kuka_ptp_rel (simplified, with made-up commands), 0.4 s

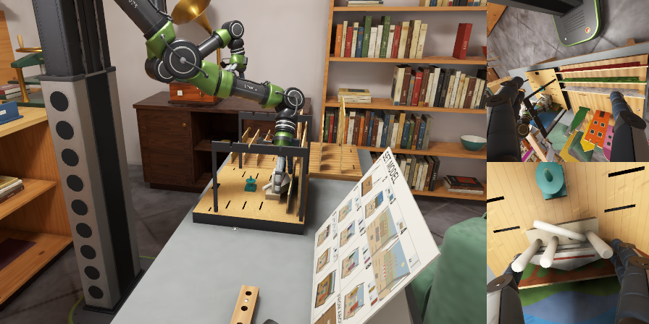R joints -25 31 42 -34 -94 -56, 569 -59 59, 1 1 -100, 9 100 1, 126, tips 0 -73 146, 12 71 146, -12 72 147. L joints 47 -7 125 7 -106 -151, 318 379 249, 0 -56 -83, 36 77 -53, 126, tips 0 75 146, 12 -74 147, -12 -75 147. Torso joints 783. Base. Camera 658 -1084 529, -19 91 -38, 98 20 0

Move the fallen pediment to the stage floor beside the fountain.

R: PTP_REL {A1 0.01, A2 0.31, A3 -1.06, A4 0.02, A5 0.64, A6 0.41}
